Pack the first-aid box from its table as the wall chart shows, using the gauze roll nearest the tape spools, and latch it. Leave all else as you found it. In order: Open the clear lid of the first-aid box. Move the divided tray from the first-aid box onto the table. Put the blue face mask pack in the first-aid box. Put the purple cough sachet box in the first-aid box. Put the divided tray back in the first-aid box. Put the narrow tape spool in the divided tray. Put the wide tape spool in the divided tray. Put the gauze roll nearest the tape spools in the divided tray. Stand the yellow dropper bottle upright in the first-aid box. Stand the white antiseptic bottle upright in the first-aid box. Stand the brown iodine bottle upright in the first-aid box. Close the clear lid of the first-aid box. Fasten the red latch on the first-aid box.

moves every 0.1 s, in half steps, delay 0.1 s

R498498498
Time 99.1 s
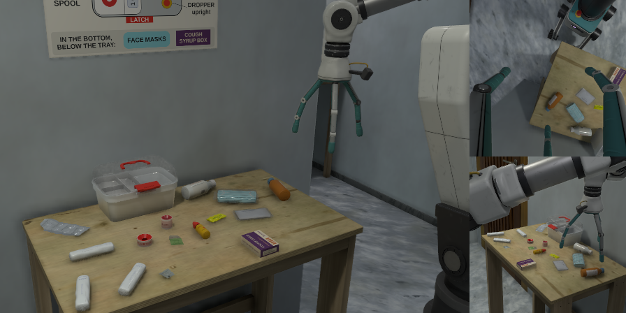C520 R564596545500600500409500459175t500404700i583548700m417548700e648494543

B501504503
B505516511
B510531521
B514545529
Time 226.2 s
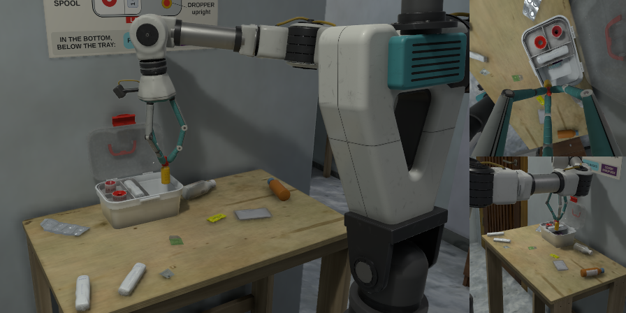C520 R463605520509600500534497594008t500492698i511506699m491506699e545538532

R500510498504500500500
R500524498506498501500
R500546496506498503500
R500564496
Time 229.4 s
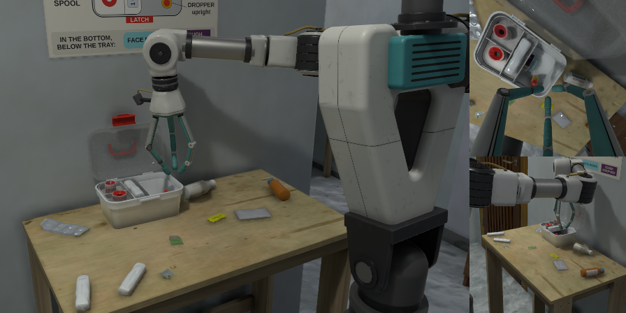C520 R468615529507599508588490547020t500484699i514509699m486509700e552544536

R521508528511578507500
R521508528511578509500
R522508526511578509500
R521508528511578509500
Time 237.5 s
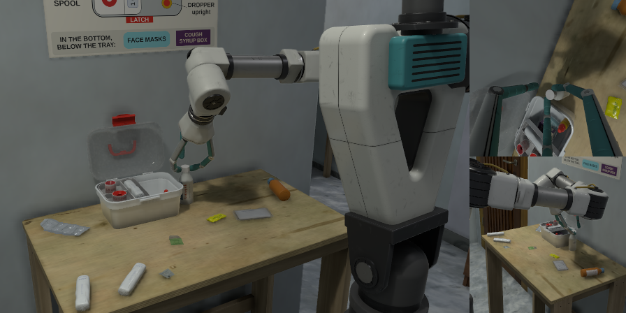C520 R473617541476580555531560426029t500471699i515508701m485507701e569551543

hold
hold
R500498498500498498500i496500499m504500499
Ri499500500m501500500
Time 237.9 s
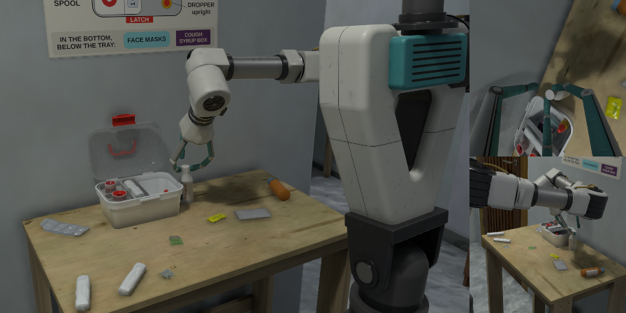C520 R473617541476580555531560427029t500471699i515507701m485507701e568551543

R500498498500498498500i500501500m500501500
Rt500498500i501501500m499501500
Rt500497500i502502500m498502500
Rt500497500i502502500m498502500
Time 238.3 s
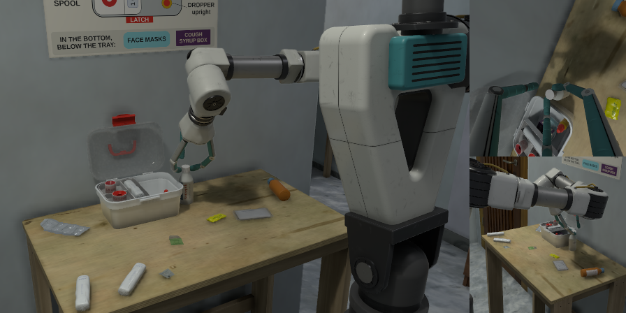C520 R473617541476580555533560427033t500469699i517508701m483507701e568551543

R500498498496500500500t500496500i504503500m496503500
R500496500488502501500t500499500i507505499m493505499
R500496502476500498500t500501500m494505499
R499496506466500495500t500503500i503503499m497503499
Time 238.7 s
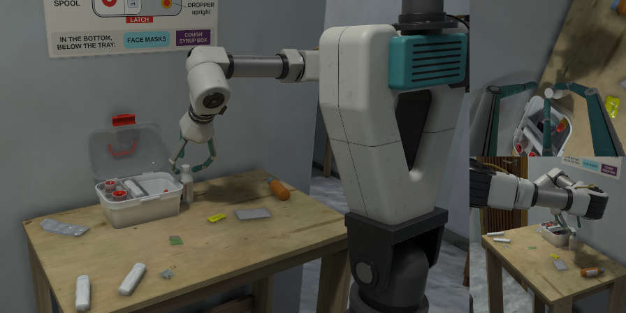C520 R473617541477583550533555423045t500467699i524513700m477513700e570551543

R499496506458496494500t500504500i500501499
R499496506454496494500t500504500
R499498506454496494500t500504500
R499498506456496496500t500502500
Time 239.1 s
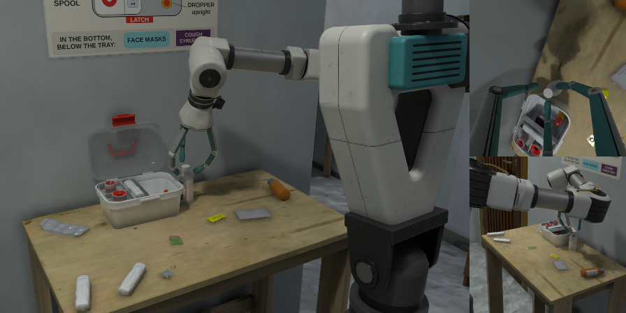C520 R473618540479593530536536414043t500471699i524514700m476513700e573552544

R498498504466496497500
R498496502476498498500
R498496500
R500498498494500499500
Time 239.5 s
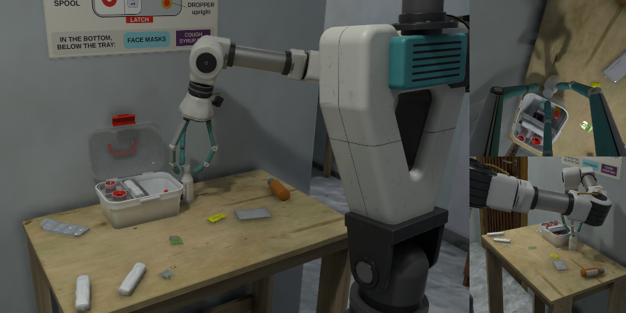C520 R473618540481598510538516409042t500473699i524514700m476513700e575554544

hold
R500498498
hold
Rt500502500i497499500m503498500
Rt500505500i496498500m505497500
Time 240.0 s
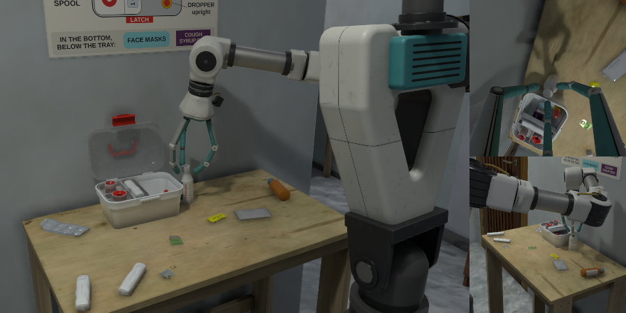C520 R473618540481598509538516409042t500473699i524514700m476513700e575555544

Ri496497500m505497500
Rt500505500i496497500m505497500
Rt500505500i496497500m505497500
Rt500505500i496498500m505497500
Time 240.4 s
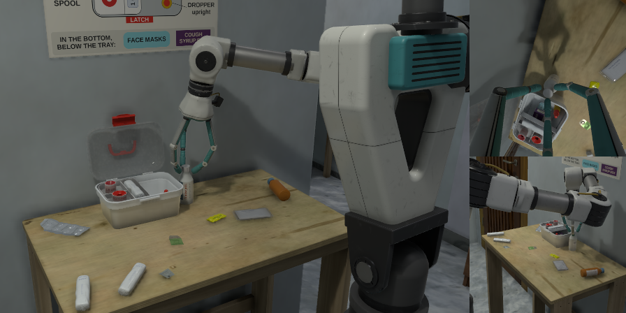C520 R473618540481598509538516409028t500480699i518510699m483509700e575555544

Rt500505500i496498500m505497500
Rt500505500i495498500m505497500
Rt500501500i499500500m501500499
Rt500503498i494497497m507497497
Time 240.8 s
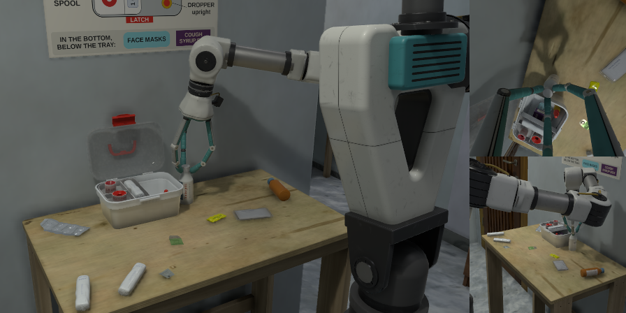C520 R473618540481598509538516409020t500484700i516509700m487507700e575555544

Rt500507497i489493495m512493495
Rt500511496i485491494m515491494
R500496496i486492495
R500486496m514493495
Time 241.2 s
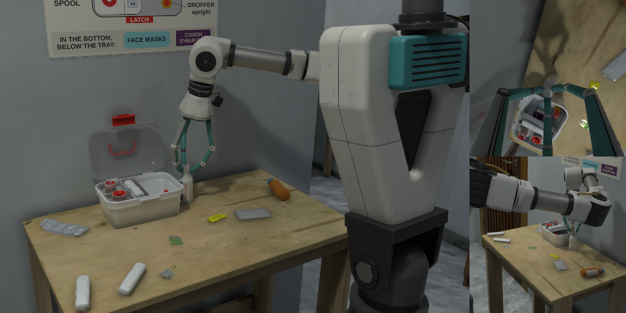C520 R473618540481598509538516409017t500485699i515508699m488506699e575555544

R500470498
R498438498500502500500
R494410495500504500500
R481392492500514500500
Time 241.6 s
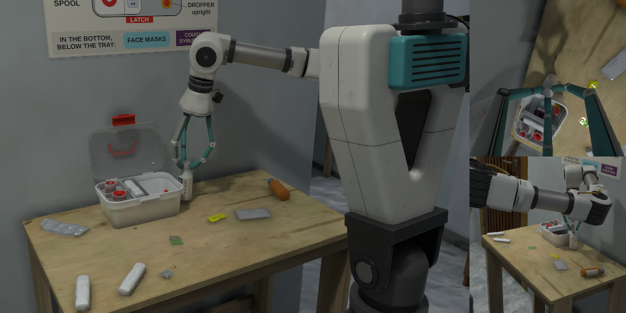C520 R473614540481598509538515409017t500486698i515508699m489507699e575553544

R469392487500526498500
R449416483500544498500
R436444480500556498500
R430478477502562498500
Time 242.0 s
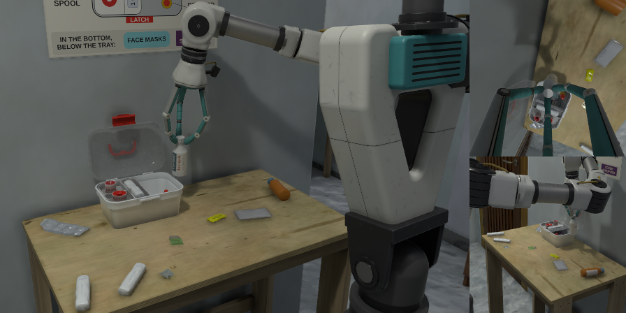C520 R469597539483598511525515404017t500486698i515508699m489507699e567543543

R432498477502558500500
R447508483504546500500
R465510489502532502500t500509498i485493495
R482506494502518500500
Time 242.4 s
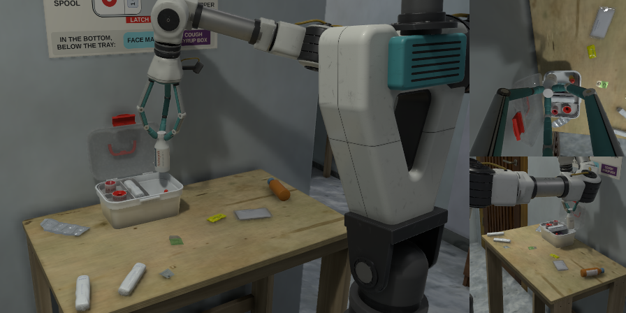C520 R457595536489598517489516402017t500486698i515508699m489507699e551540536

R492502495
hold
R500496496502500502500
hold
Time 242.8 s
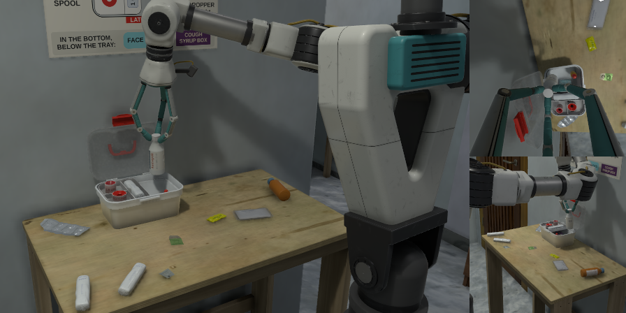C520 R455596536490598518484516403017t500486699i515508699m489507699e550540535

hold
R500498498500500500500
hold
hold
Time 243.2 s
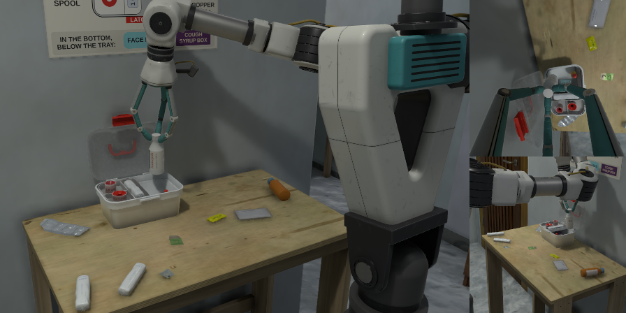C520 R455596536489598518484517403017t500486699i515508699m489507699e550540536

hold
hold
hold
hold
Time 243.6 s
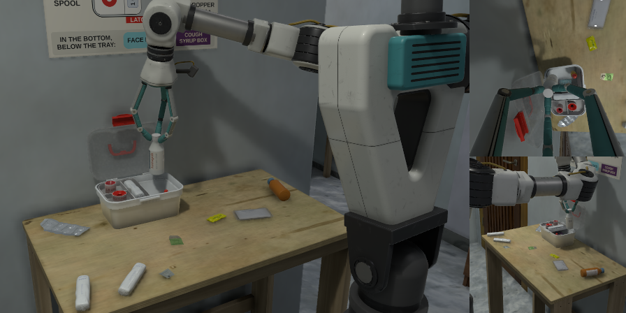C520 R455596536489598518484516403017t500486699i515508699m489507699e550540536

hold
R498502500496500498500
R496512502492500497500
R496532504490500495500
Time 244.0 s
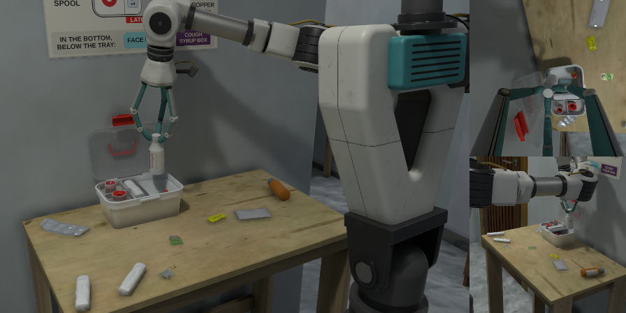C520 R455597536490598517484515403017t500486699i515508699m489507699e550541535

R496550502492500497500
R498568500
R498576498498500500500
R500572496
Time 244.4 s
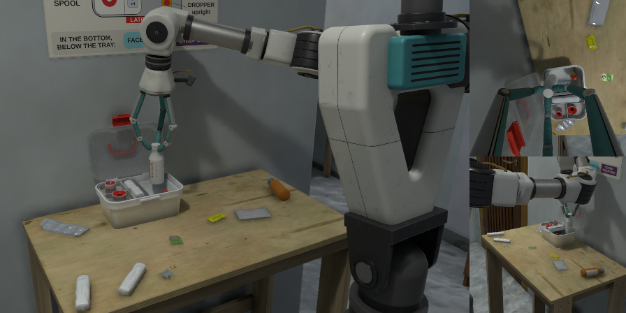C520 R455604536492599513484511402017t500486699i515508699m489507699e549544534

R500558498
R500542498
R500528498
hold
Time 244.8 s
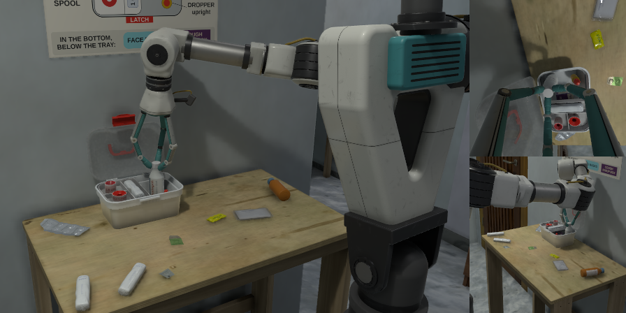C520 R455615536492599513484511402017t500486699i515508699m489507699e550550534

hold
hold
hold
R500500498500498500500t500507498i488494496m511494496
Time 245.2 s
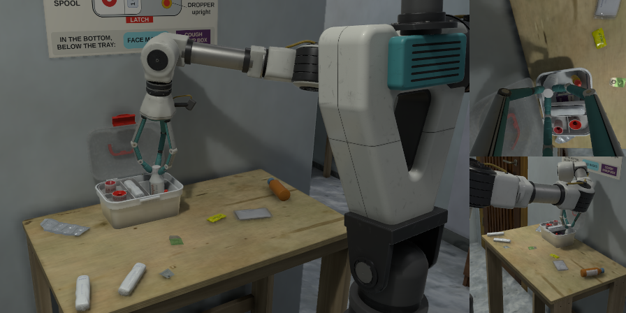C520 R455618536492599513484511402017t500486699i515508699m489507699e550551533

Rt500502499i496498499m504498499
Rt500499500i501500500m499500500
R500496498t500499500i501501500m499501500
R500486498t500498500i501501500m499501500
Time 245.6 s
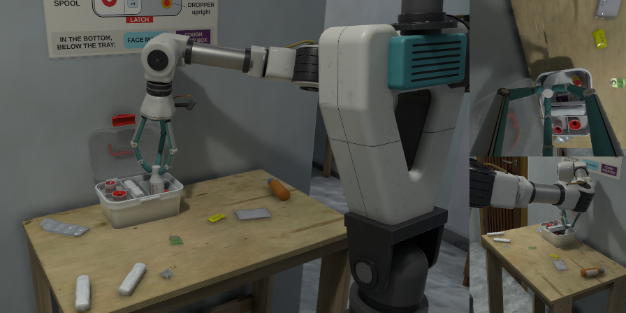C520 R455618536491599512485511402020t500484699i516509699m487507700e550551533

R502470498t500498500i502501500m498501500
R510454501t500496500i504502500m495503500
R523448508500498498500t500496500i503502500
R554460523498492496500i500501500
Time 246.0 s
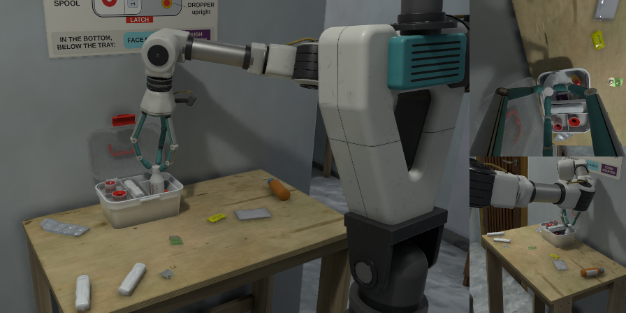C520 R456613536491599512485511402028t500481699i519511699m483510700e551548535

R583478536496486496500i499500500
R608500546497482494500
R618514549497480494500t500499501
R620524552495480493500
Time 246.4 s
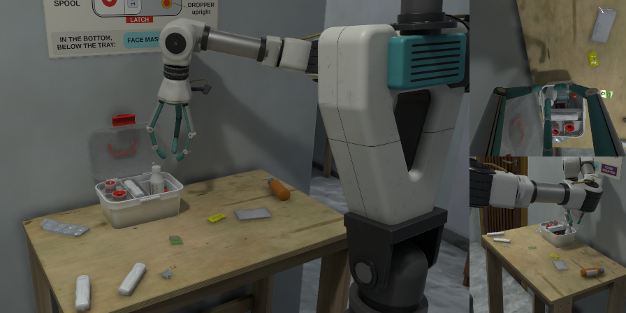C520 R470610543493599510493510401030t500479699i519511699m482511700e566549542

R620528552495480493500
R620530552495480493500
R618528549495480493500
R618528549495480493500
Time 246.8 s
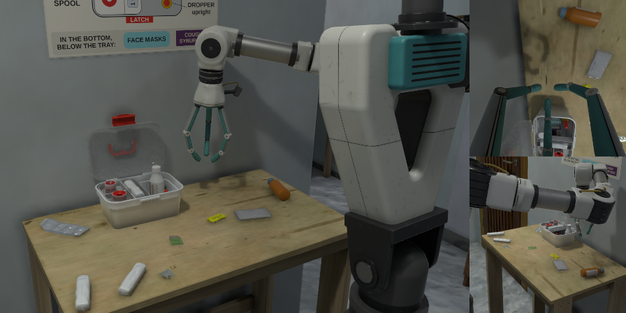C520 R488614551495600507504507400031t500478700i519511699m482511700e581551546

R618530549495480493500
R618530551496480496500
R618530551494480495500
R612528549494480495500
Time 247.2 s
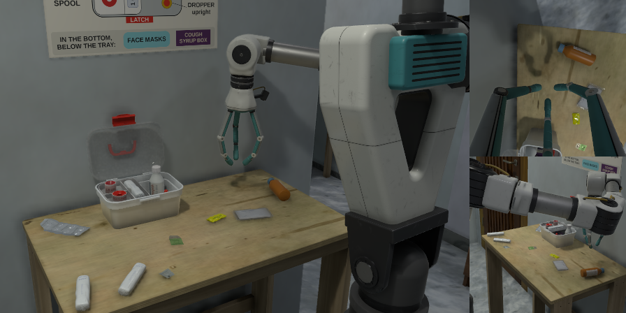C520 R512621561498600504518504402031t500478700i519511699m482511700e604553548

R602524544494482495500
R579520534496486496500
R554512523498490498500
R529504511
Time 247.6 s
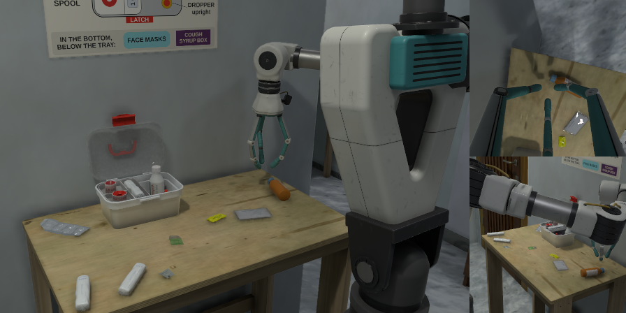C520 R527625568499600500527500404031t500478700i519511699m482511700e614553547

hold
R502498498
hold
hold
R498510498t500495500i504502500m495503500
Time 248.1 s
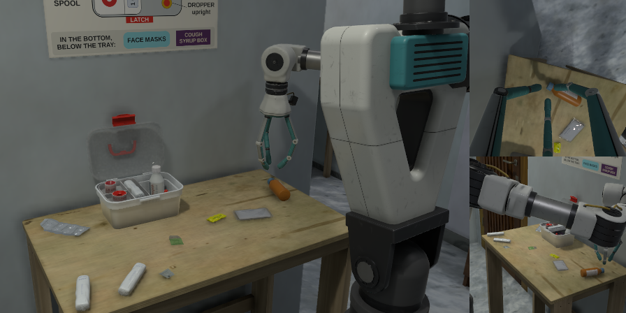C520 R531626570500600500529500404031t500478700i519511699m482511700e617553547

R498524498t500493500i506503500m493504500
R498542498500500498500
R498552500
R498550498
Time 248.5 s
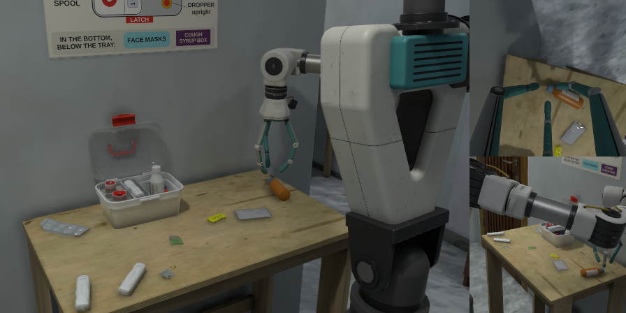C520 R531631570500600500529500404045t500471700i524514699m475515700e616555546

R500542498
R500524498
hold
hold
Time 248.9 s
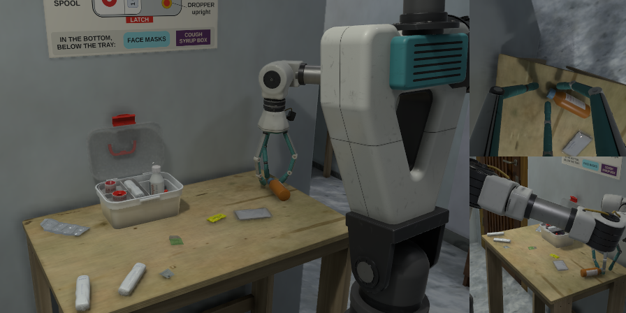C520 R531638570501600500529500404045t500471700i525514699m475515700e616558546

hold
Ri497498501m504497500
Rm503498501
Rm503498501
Ri497498501m503499501
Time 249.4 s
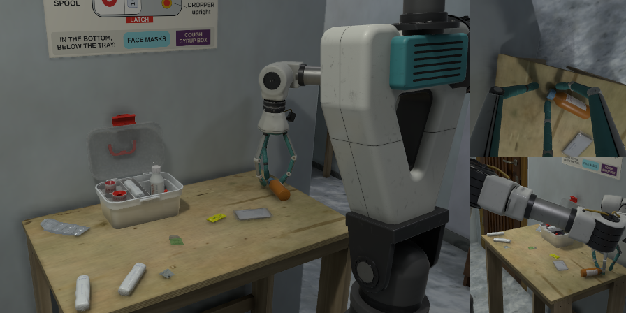C520 R531638570501600500529500404041t500471700i523513700m477513700e616558546

R500498498i497498501m504498501
Ri496498500m504498500
Ri495497500m505497500
Ri495497500m505497500
